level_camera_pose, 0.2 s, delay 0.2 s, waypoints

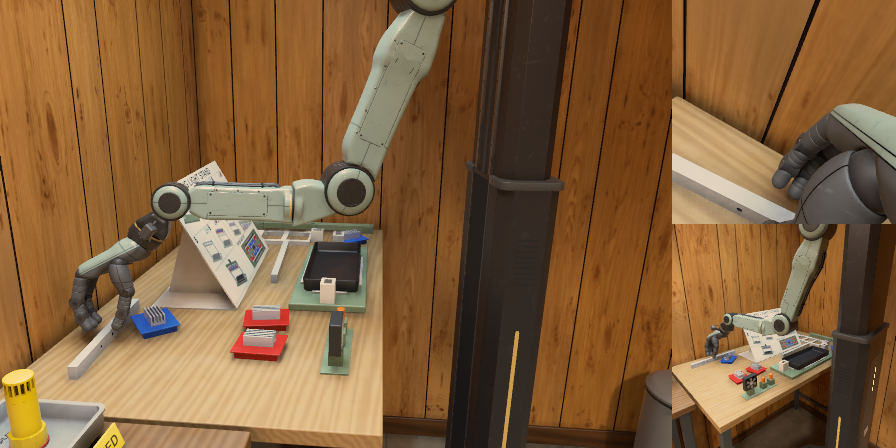R -434 444 890, 0 97 -26, -100 0 0, 33, tips 19 30 148, 27 82 150, 5 82 150, -16 83 145. Base. Camera 489, 0 27 96, 100 -1 0
R391611473500597474400500500033t500500500i500500500m500500500r500500500 B500500500

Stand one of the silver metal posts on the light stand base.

R392616472500597474400500501032m500499499
